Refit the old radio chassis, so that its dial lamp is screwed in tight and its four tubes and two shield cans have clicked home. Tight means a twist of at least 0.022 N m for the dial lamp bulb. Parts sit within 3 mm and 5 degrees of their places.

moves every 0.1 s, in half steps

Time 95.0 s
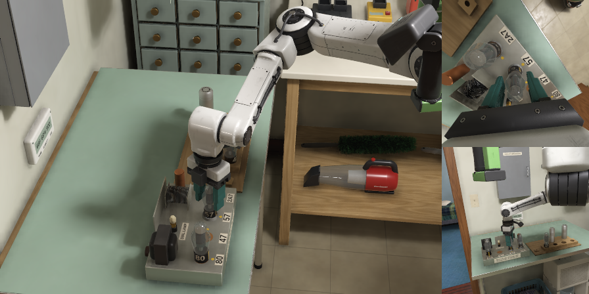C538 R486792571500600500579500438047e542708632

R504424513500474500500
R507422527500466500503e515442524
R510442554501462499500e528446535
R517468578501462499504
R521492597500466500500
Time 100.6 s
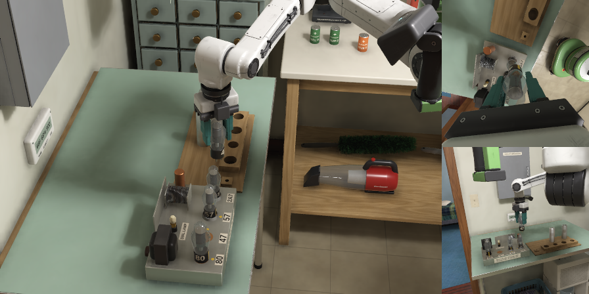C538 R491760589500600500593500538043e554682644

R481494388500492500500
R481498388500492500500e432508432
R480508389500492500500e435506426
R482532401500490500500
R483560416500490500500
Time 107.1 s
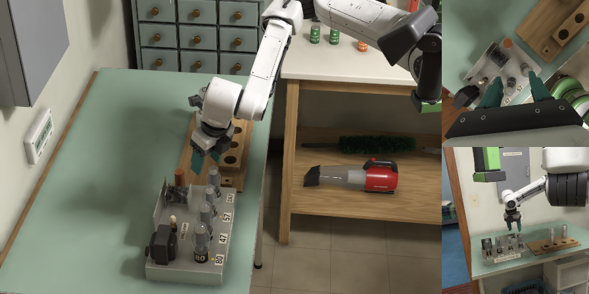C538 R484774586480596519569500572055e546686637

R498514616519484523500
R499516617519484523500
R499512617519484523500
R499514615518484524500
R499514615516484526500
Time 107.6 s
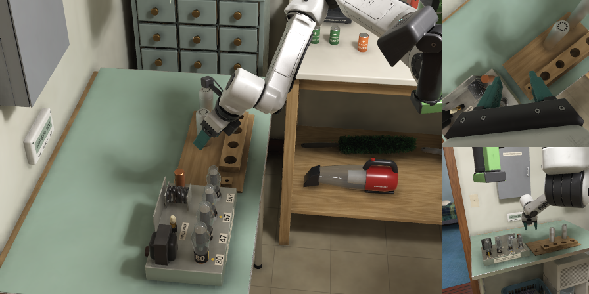C538 R484777616457585531558500581058e563688651

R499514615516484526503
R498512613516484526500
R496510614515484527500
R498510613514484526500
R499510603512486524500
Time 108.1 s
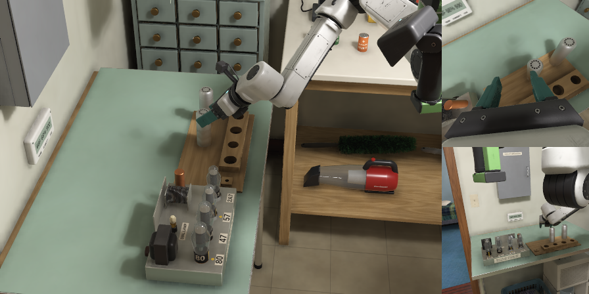C538 R483780646435568534546500589061e585697661

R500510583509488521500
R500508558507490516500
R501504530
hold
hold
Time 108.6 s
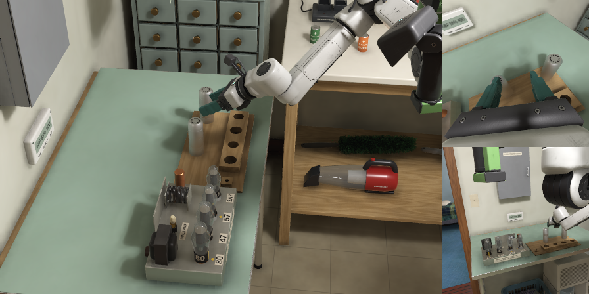C538 R484781659426559532540500592061e597705663

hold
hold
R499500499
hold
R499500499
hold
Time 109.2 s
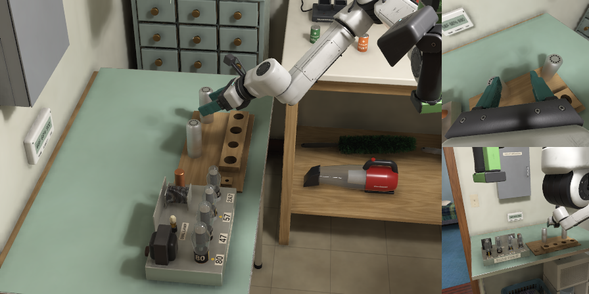C538 R484781658426559532540500592061e596705663

hold
hold
R488500473500496500500
R474500447500490500500
R467502434500486500500
R471502444500488500500
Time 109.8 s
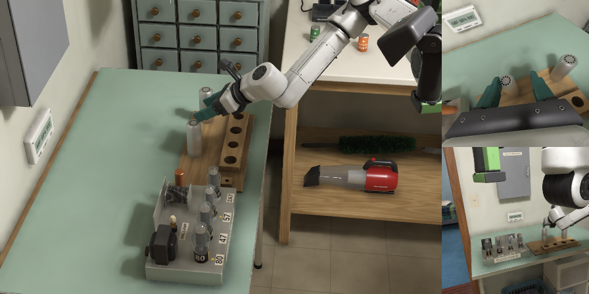C538 R480781651425559529536500593061e591706662

R484502466
hold
R500500497
R501500499500498500500
hold
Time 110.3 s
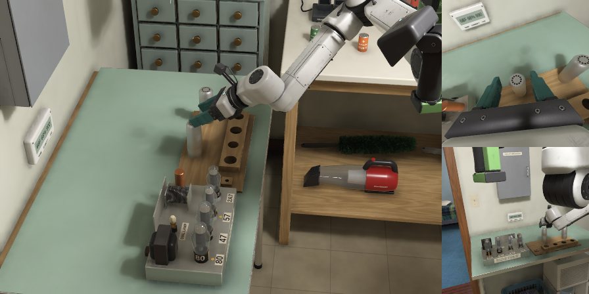C538 R477781645424559526532500595061e589706662

hold
R490522504
R479544507
R469566508
R467574509
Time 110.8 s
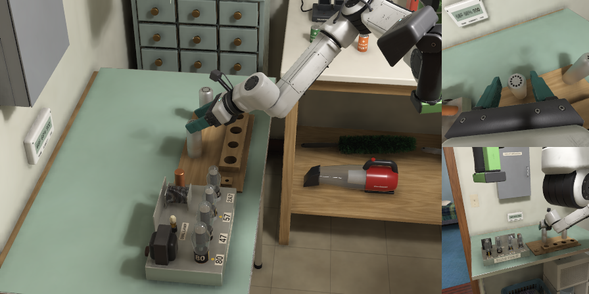C538 R473788647424559525531500595061e586713660

R472566508
R481550507
R491528503
hold
hold
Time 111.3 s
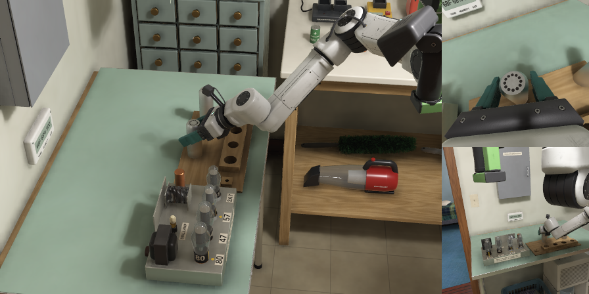C538 R469799648424559525531500595061e583722656

R500500500500500500460
R500500500500500500460
R500500500500500500460
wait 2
R500502500500500500460
R500502500500500500460
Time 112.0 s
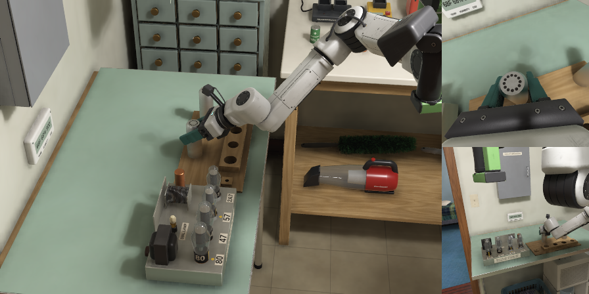C538 R469799648424559525531500595046e583722656

R501502499500500500490
R501502499500500500490
R500502500500500500490
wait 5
R501476499
R500446494
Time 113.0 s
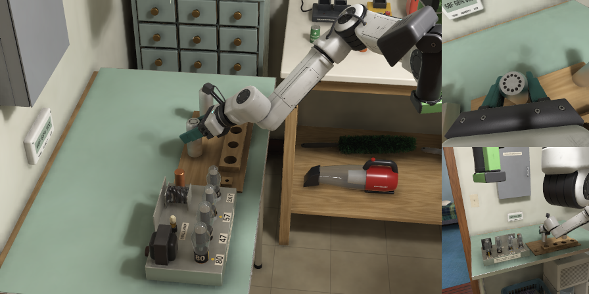C538 R469796648424559525531500595046e583721657

R503420483
R505410468
R508414445
R511426425
R515444411
